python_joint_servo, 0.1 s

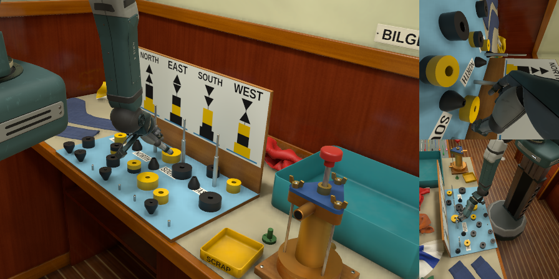R joints -9 80 91 -51 -55, 678 75 886, 59 -41 -70, 64 76 9, 42, tips 15 8 124, 15 86 125, 6 44 74. Torso joints 868. Camera -267 -483 1400, 83 37 -41, 43 -90 6
arm.servo_j([-0.152, 1.390, 1.587, -0.881, -0.965])
arm.gripper.move(0.042)
arm.move_thumb(0.015, 0.008, 0.124)
arm.move_index(0.015, 0.086, 0.125)
arm.move_middle(0.006, 0.044, 0.074)
torso.move(0.868)

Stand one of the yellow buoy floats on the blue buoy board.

arm.servo_j([-0.132, 1.417, 1.523, -0.857, -0.949])
